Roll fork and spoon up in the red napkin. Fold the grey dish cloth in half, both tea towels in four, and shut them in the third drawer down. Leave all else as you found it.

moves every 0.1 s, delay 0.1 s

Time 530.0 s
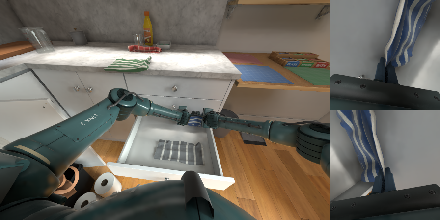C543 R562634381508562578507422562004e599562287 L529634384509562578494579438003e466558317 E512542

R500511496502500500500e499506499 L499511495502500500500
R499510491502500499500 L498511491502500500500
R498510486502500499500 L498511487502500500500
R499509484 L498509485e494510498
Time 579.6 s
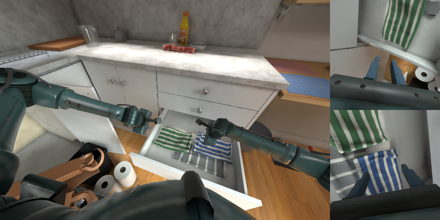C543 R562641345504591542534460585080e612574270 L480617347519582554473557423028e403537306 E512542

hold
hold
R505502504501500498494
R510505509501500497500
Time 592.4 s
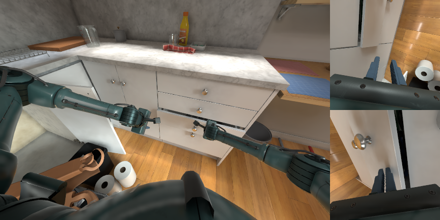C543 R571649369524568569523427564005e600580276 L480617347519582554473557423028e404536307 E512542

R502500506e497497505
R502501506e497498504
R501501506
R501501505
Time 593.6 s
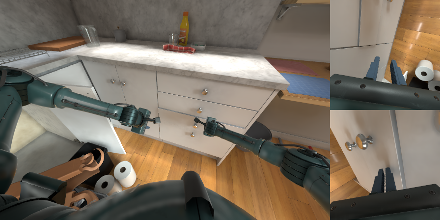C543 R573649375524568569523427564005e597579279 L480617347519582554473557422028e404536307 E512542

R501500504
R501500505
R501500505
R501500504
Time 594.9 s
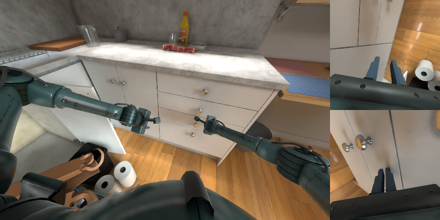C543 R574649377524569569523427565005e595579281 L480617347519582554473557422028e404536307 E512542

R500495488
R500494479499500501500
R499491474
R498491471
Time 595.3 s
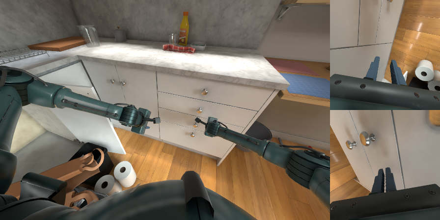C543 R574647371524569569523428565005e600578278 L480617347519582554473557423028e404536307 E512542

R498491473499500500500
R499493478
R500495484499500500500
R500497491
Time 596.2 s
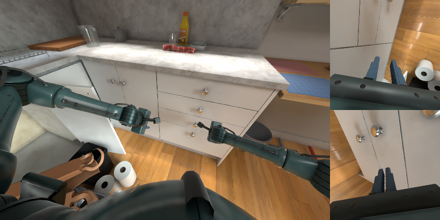C543 R574642359523570567523429566005e610577270 L480617347519582554473557422029e404536307 E512542

R503489482499500500540e513491492 L500497496500500500540
R503489481499500500540 L499497496500500500538
R503488479498500501540 L499496496
R504487477498500501540 L500496496
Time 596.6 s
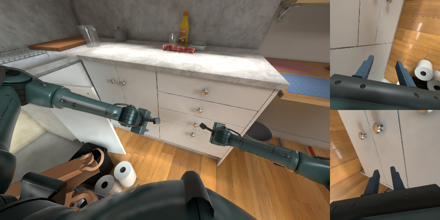C543 R575638352523571567524430567032e615574267 L480616346519582554473557422060e403536306 E512542

R505484475498500500539 L500496495
R504483473498500501500 L499496494
R504482471498500501500 L499495494
R505482469498500501500 L499495494
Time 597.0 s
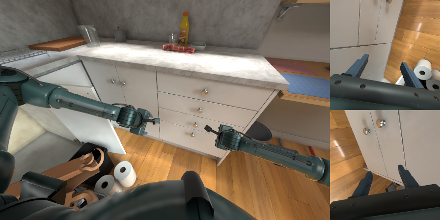C543 R577632342522573564524432569068e622570261 L480614343519582554473557422080e402535306 E512542

R505482469498500501500 L500495494
R505481469498500501500 L500495493
R505482471498500500500 L500495494
R505483472497500500500 L499496495
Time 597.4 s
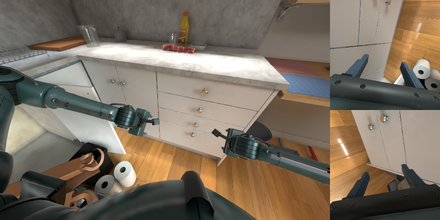C543 R579624329521575562525434571080e628565252 L480612341519582554473557422080e401534305 E512542

R505484473 L499496495
R504486475498500501500e509486483 L499496495
R503488478 L500496495
R503488481498500500500 L500497496
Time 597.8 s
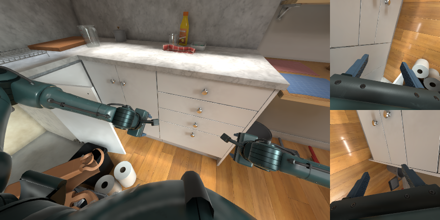C543 R582617317520577560526437573080e633560244 L479610338519582554473557423080e400534304 E512542

R503489482 L500498497
R503490484499500501500 L500498497
R502495490499500501500
hold
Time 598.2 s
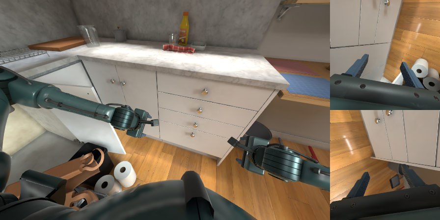C543 R583612309520579558526438574080e636555237 L479609337519582554473557423080e400533303 E512542

R500500501
hold
hold
hold
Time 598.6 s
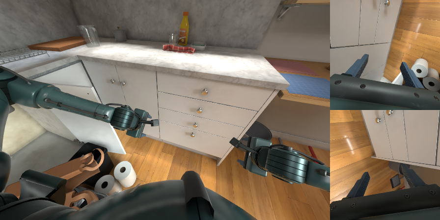C543 R583611309520579558526439575080e636555237 L479609337519582554473557423080e400533303 E512542

hold
hold
hold
hold
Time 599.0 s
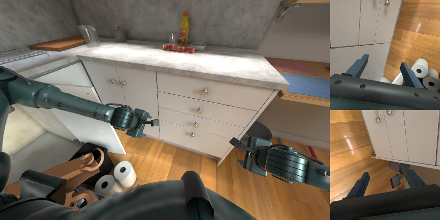C543 R583611309520579558526439575080e636555237 L479609337519582554473557423080e400533303 E512542

hold
hold
hold
hold
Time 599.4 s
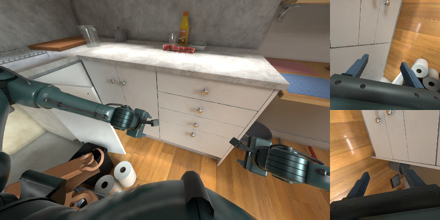C543 R583611309520579558526439575080e636555237 L479609337519582554473557423080e400533303 E512542

done
